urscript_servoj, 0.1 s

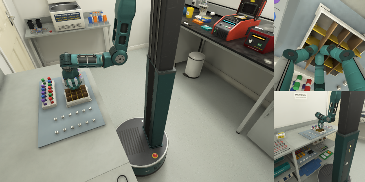R joints -5 4 97 -43 -93 -101, 423 -52 71, 3 -5 -100, -19 98 -5, 4, tips 0 -12 154, 8 5 152, -8 5 153. Torso joints 837. Base. Camera 238 793 705, -19 -73 -65, -97 25 0
servoj([-0.0876, 0.0720, 1.6852, -0.7460, -1.6213, -1.7578])
rq_move(248)
set_thumb([0.000, -0.012, 0.154])
set_index([0.008, 0.005, 0.152])
set_middle([-0.008, 0.005, 0.153])
set_torso([0.837])
set_base([0.000, 0.000, 0.0000])

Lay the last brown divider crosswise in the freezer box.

servoj([-0.0878, 0.0721, 1.6888, -0.7462, -1.6242, -1.7602])
rq_move(234)
set_thumb([0.000, -0.017, 0.153])
set_index([0.013, 0.008, 0.152])
set_middle([-0.013, 0.008, 0.153])
set_base([0.000, 0.000, -0.0002])
